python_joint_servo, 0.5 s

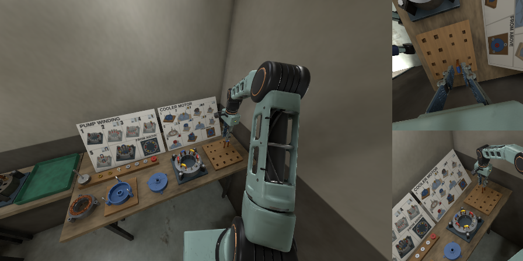R joints 16 42 11 85 -8 55 -114, 588 -90 114, -1 1 -100, 94 34 0, 24. Torso joints 424. Base. Camera 4 130 696, 74 -4 -67, -5 -100 0
arm.servo_j([0.287, 0.734, 0.184, 1.477, -0.139, 0.952, -1.987])
arm.gripper.move(0.024)
torso.move(0.424)
base.move(0.000, 0.000, 0.000)

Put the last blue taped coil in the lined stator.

arm.servo_j([0.306, 0.754, 0.178, 1.450, -0.145, 0.950, -2.002])
